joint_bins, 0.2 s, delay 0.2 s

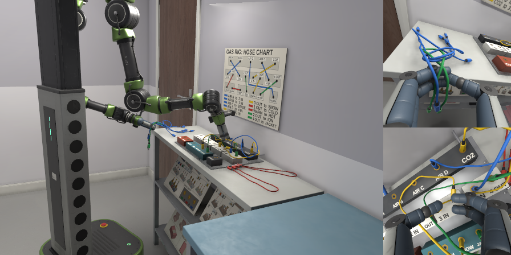R joints 59 5 95 50 -88 75, 419 -574 940, 34 -21 -92, -74 -66 -12, 14, tips 0 -16 129, 12 15 131, -12 15 131. L joints -28 -19 89 95 -44 7, 414 -54 890, 77 -49 -41, -46 -87 19, 0, tips 0 3 129, 12 -2 131, -12 -3 130. Torso joints 744. Base. Camera -721 -1388 1334, 72 65 -24, 68 -73 3

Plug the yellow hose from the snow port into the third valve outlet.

120 146 109 111 120 166 29 128 128 128 128 128 128 128 128 128 128 128 128 128 128 128 0 128 128 128 128 128 128 128 128 128 128 128 128 128
